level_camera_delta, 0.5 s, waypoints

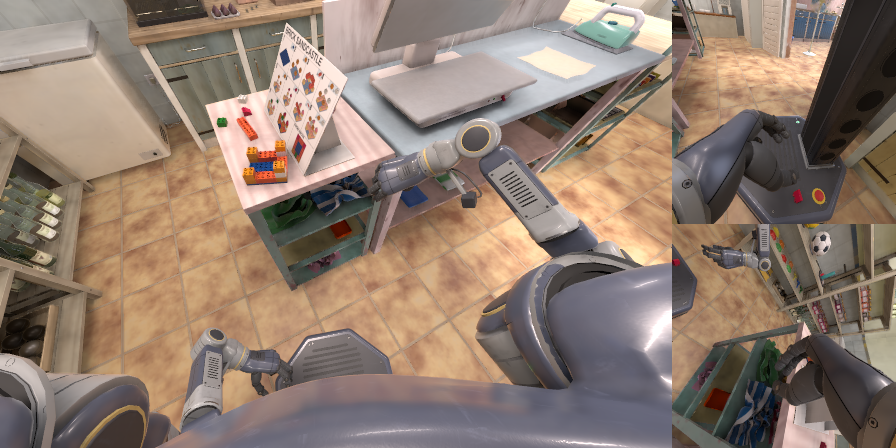R 124 454 384, -14 90 41, -94 0 -33, 14, tips 15 32 124, 24 61 126, 6 61 125, -10 40 66, -22 39 59. L -177 823 -49, 25 74 -63, -94 2 -35, 49, tips 14 -15 124, 23 -78 125, 6 -78 125, -10 -40 66, -21 -39 60. Base. Camera 1389, 0 84 54, 100 0 0

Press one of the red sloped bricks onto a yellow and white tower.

R500500500500500500501t500500500i500500500m500500500r500500500l500501499 L491505460494503501499t500500500l499500500 B500500500
